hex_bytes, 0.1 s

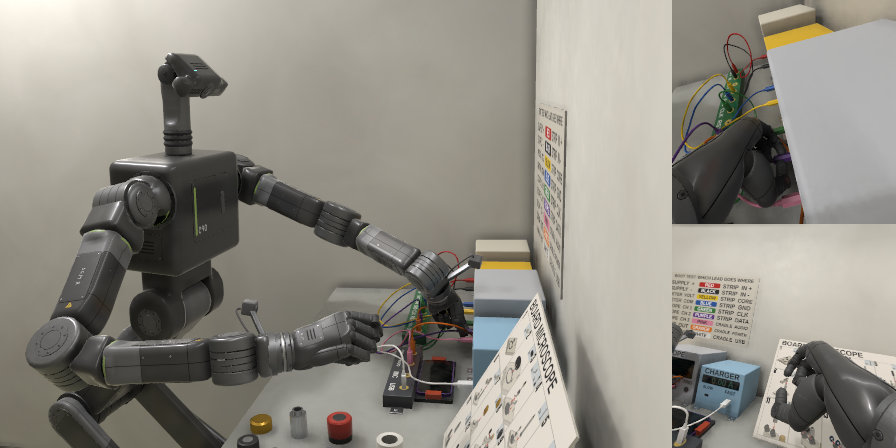R 36 401 920, 72 54 43, 67 -71 -24, 10, tips 18 29 107, 18 64 108, 7 44 74, -10 40 66, -22 39 59. L 271 555 1314, 39 91 -12, -10 -8 -99, 0, tips 13 -37 105, 18 -57 107, 6 -45 62, -10 -43 56, -22 -42 51. Base. Camera 1339, -1 21 98, 100 5 0

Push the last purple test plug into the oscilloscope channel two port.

800800800800800800E5C800800800800800800800800800800800800800800800800800800800800800FFF800800800800800800800800800800800800800800800800800800
